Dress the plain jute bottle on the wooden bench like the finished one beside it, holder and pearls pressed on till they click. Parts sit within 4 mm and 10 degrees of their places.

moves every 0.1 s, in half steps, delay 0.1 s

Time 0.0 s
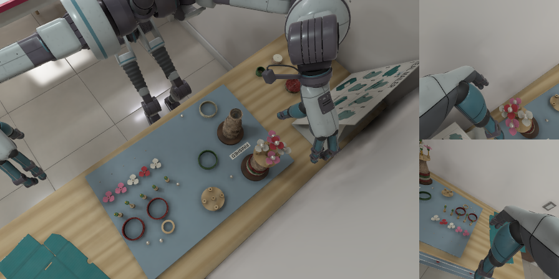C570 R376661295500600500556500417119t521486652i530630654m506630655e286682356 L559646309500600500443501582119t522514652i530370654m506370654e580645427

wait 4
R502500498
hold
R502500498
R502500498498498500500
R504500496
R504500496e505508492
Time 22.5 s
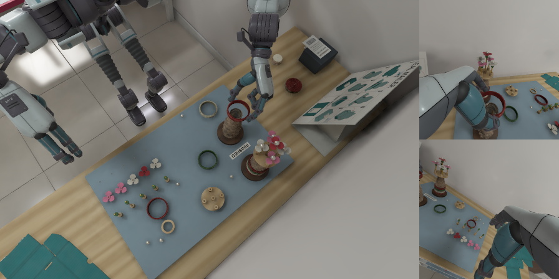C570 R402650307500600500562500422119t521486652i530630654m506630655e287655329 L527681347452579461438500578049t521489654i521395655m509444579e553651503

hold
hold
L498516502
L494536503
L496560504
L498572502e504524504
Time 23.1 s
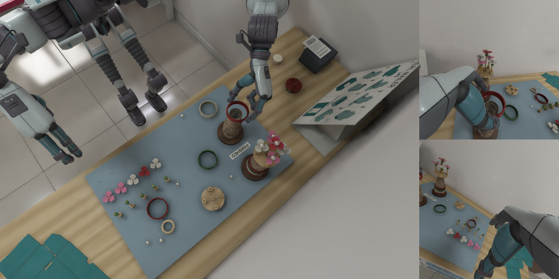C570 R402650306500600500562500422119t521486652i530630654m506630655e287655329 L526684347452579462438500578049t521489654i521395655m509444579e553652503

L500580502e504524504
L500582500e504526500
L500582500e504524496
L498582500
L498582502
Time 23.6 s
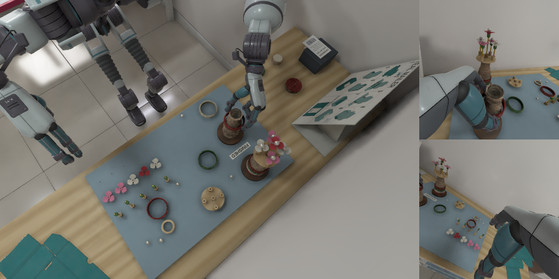C570 R402650306500600500562500422119t521486652i530630654m506630655e287655328 L526703347452579462438500578049t521489654i521395655m509444579e554658503

L500582502
L500574500e503526494
L500566500e502522496
L500548500e501514492
L500530500
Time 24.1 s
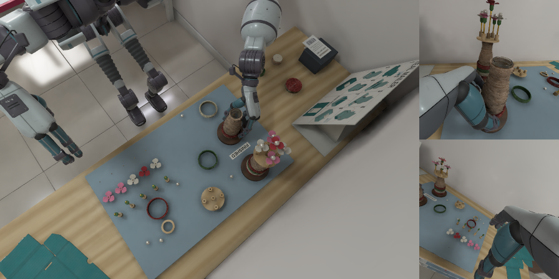C570 R402650306500600500562500422119t521486652i530630654m506630655e288655328 L526723347451579462438500578049t521489654i521395655m509444579e555666502

L500512500
hold
hold
hold
Lt500496500i501504500
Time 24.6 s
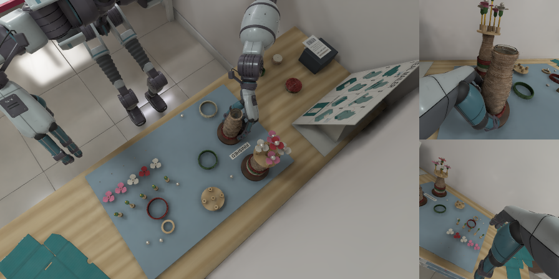C570 R402650306500600500562500422119t521486652i530630654m506630655e287655328 L526727348452579462438500578049t521489654i521395655m509444579e555667502

Lt501500500i500501500
Lt500501500i500499500
hold
Lt500501500i500499500
L502496502t500501500i500499500
L509478507t500505500i500495500m500500501
L518460516t500508500i500492500m500501506
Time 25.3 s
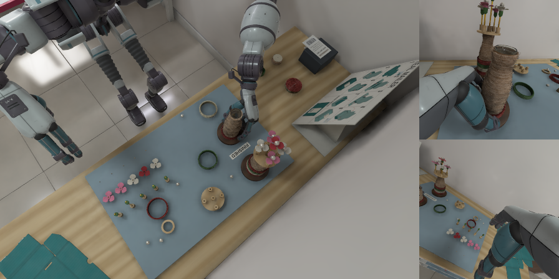C570 R402650306500600500562500422119t521486652i530630654m506630655e287655328 L526727348452579462438500578052t522491654i521393655m509444579e555667502

L526454537500502500500t500510500i500490500m500500507
L532466558500506500500m500500507
L535490582500510500500m500500507e487498581
L532512598500512500500m500501506
L508512608500514500500m500501505
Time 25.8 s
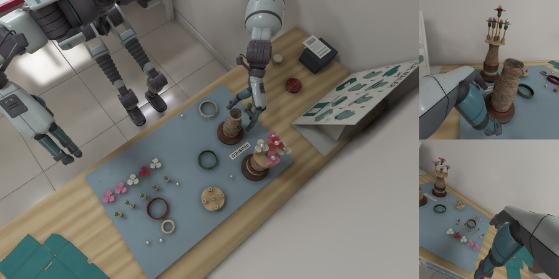C570 R402650306500600500562500422119t521486652i530630654m506630655e287655328 L533719359451579463440500580068t522502654i521382655m509445588e553665514

L484500607500518502500
L455482596500522502500
L437474576502528500500
L419480521502534500500e500496498
L411494468502538502500e523488440
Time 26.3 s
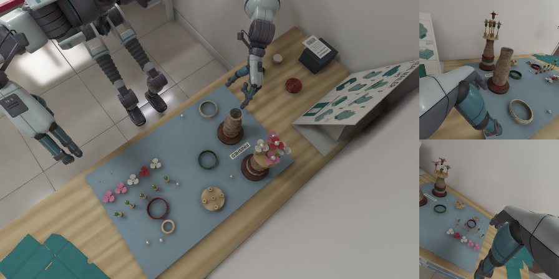C570 R402650307500600500562500422119t521486652i530630654m506630655e287655329 L527717384446579471454501589068t521502654i521382655m509446593e547669538

L407508432502540502500e534488393
L413518426502538500500e532498391
L436524445500526500500e521504416
L463538474500512502500e511512453
L485528492500504502500
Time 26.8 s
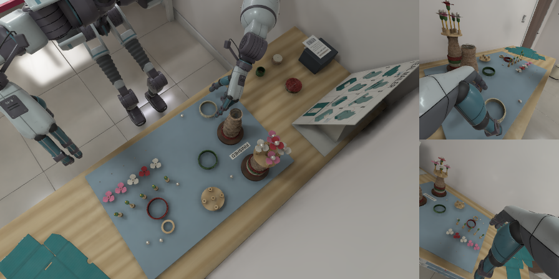C570 R402650306500600500562500421119t521486652i530630654m506630655e287655328 L506719373440579490483500599068t522502654i521382655m508446593e553668517

hold
hold
hold
hold
L498530500t500498500i501503500
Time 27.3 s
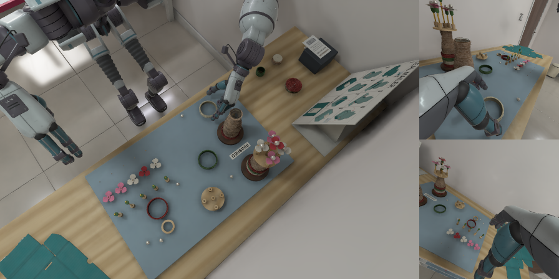C570 R402650306500600500562500422119t521486652i530630654m506630655e288655328 L504723372439579491485500599068t522502654i521382655m508446593e553669515

L494554501t500494500i501506500
L494548501500500500500t500491500i500509500
L498518500t500490500i500510500
Lt500490500i500510500
Lt500490500i500510500
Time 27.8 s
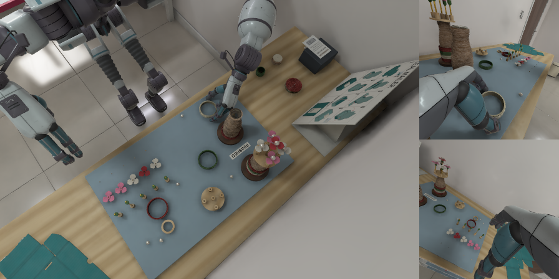C570 R402650306500600500562500422119t521486652i530630654m506630655e288655328 L503731372439579491485500599054t522493654i521392655m508446593e553672514

Lt500501500i500501500
Lt500499500i500504500m500500499
Lt500494500i501507500m500501496
L500496500
L500474500t500491500i501508500m500500496
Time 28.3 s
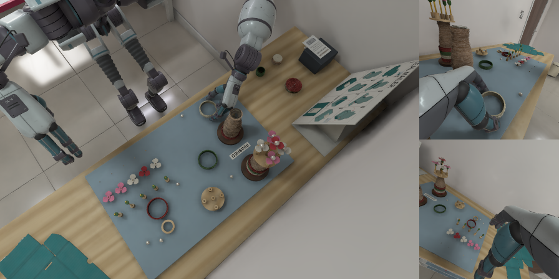C570 R402650306500600500562500422119t521486652i530630654m506630655e288655328 L503731372439579491485500599050t522491654i521396655m509446591e553672514

L500448500m500500496e498478502
L500418500m500500496e497468506
L500398498m500500496e497464506
L500388500e497466506
L502382498m500500496e497462506
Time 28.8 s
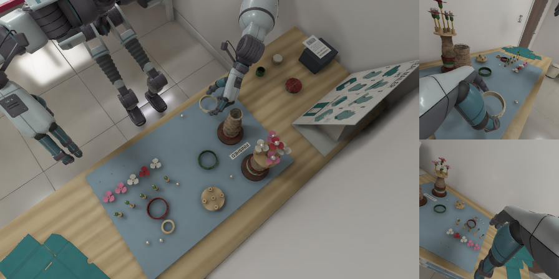C570 R402650306500600500562500422119t521486652i530630654m506630655e287655328 L503716372439579491485500599049t521490654i522396655m509446585e553667515

L502384498e496464498
L505384492m500499497e499466492
Re498498502 L518394478e501466474
L537406458e503466458
L555438436m500499499e505474436
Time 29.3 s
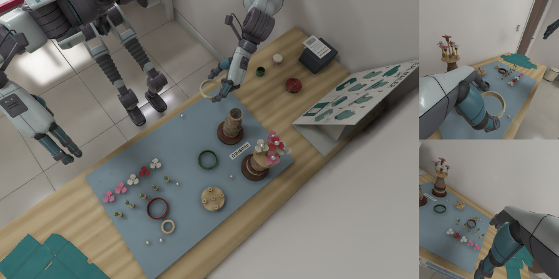C570 R402649307500600500562500422119t521486652i530630654m506630655e287654329 L505687370439579490485500599049t521490654i522396655m509445580e552657514

L569464421e506486424
L576488414e505494416
L573500417e505504420
Re500498500 L557514436e501504438
L537522460
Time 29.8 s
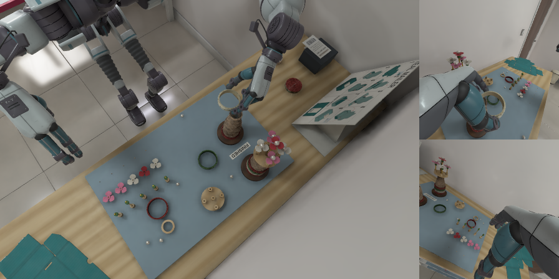C570 R402650306500600500562500422119t521486652i530630654m506630655e288655328 L521678352439579492485499599050t521490654i522396655m509444579e554654495

L516524482
hold
hold
hold
hold
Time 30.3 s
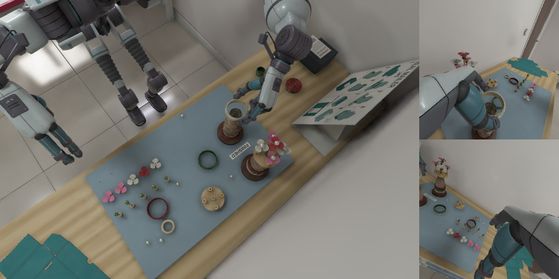C570 R402650306500600500562500422119t521486652i530630654m506630655e287655328 L526680346439579491485500599050t521490654i522396655m509444579e554655490

L504520500
L504542500
L504566500
L502578500e504530502
L502588500t501491500e503532506
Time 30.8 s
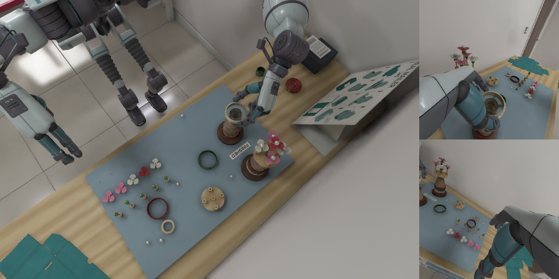C570 R402650306500600500562500422119t521486652i530630654m506630655e287655328 L526688346439579491485500599050t521490654i522396655m509444579e554659490

L500588500e503534506
L498590500e502532500
L498588500
L500582500
L500580502
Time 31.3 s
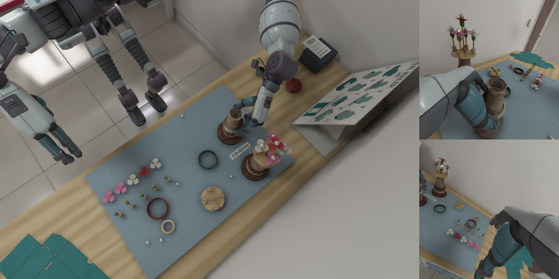C570 R402649306500600500562500422119t521486652i530630654m506630655e287654329 L527709346439579491485500599050t522490654i522396655m509444579e555667491

L500556500
L500534500
L500514500e500498498
Le500494498
hold
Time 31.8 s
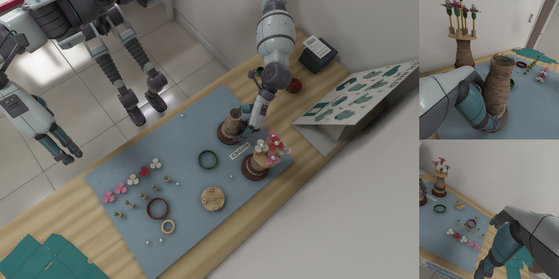C570 R402650306500600500562500422119t521486652i530630654m506630655e287654329 L527722346439578491485500599050t522490654i522396655m509444579e555673490

hold
hold
Rm500499500
Ri497500500m500482500
Ri494500500m500450485
Ri493500499m502434457
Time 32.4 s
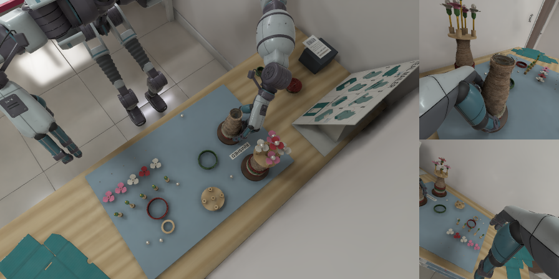C570 R402650306500600500562500422117t521486652i528629654m506618654e287654329 L527722346439579491485500599050t522490654i522396655m509444579e555672490

Ri495500499m503448443
Rm503476457
hold
Rm500499494
hold
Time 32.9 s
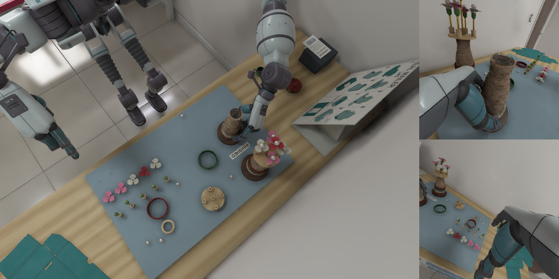C570 R402650306500600500562500422085t521486652i522629653m509554595e287654329 L527722346439579491485500599050t522490654i522396655m509444579e555672490

hold
R512482499504492500500t500501500i499493502 Lt501493500i500507500
R526470501508482499500t500504501i499489502 Lt500497500i500503500
R554494502512472497500t500507501 L500500500t500501500i500499500
R574536502516468498500t500509501
R586562501518466500500 Lt500501500i500499500
